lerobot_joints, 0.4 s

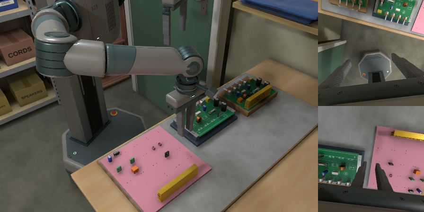R joints 107 44 -114 91 -78 78 66, 657 -311 95, 0 0 -100, -38 -93 0, 28. L joints 109 17 -82 109 -68 96 -85, 471 -3 265, 0 0 -100, 0 -100 0, 128. Torso joints 598. Base. Camera 909 -940 753, -37 67 -64, 88 47 -2
{"right_j1.pos": 107.2, "right_j2.pos": 43.8, "right_j3.pos": -113.7, "right_j4.pos": 91.2, "right_j5.pos": -78.0, "right_j6.pos": 78.0, "right_j7.pos": 65.9, "right_grip.pos": 22, "left_j1.pos": 109.5, "left_j2.pos": 16.9, "left_j3.pos": -82.1, "left_j4.pos": 109.2, "left_j5.pos": -68.0, "left_j6.pos": 96.3, "left_j7.pos": -85.2, "left_grip.pos": 100, "t1.pos": 597.6, "forward.pos": 0.0, "left.pos": 0.0, "turn_left.pos": 0.0}

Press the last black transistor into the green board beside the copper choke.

{"right_j1.pos": 106.0, "right_j2.pos": 52.6, "right_j3.pos": -115.3, "right_j4.pos": 94.7, "right_j5.pos": -81.4, "right_j6.pos": 77.0, "right_j7.pos": 61.8, "right_grip.pos": 22, "left_j1.pos": 109.4, "left_j2.pos": 17.0, "left_j3.pos": -82.1, "left_j4.pos": 109.2, "left_j5.pos": -68.0, "left_j6.pos": 96.3, "left_j7.pos": -85.3, "left_grip.pos": 100, "t1.pos": 597.7, "forward.pos": 0.0, "left.pos": 0.0, "turn_left.pos": 0.0}
